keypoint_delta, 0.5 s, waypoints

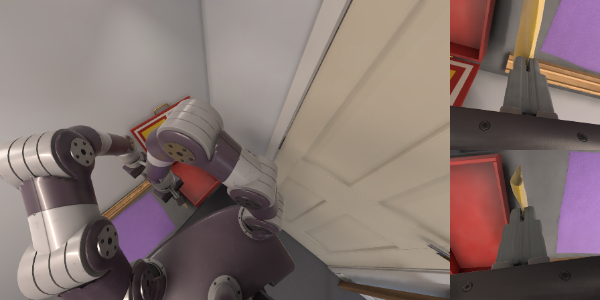R -208 630 223, 0 100 0, -57 0 -82, 2. L -356 631 320, 0 100 -1, -56 -1 -83, 2. Base. Camera 796, 0 80 60, 100 0 0

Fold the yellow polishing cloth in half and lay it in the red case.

R496501504503501501493501497 L506502520496499498506499502 B500500500
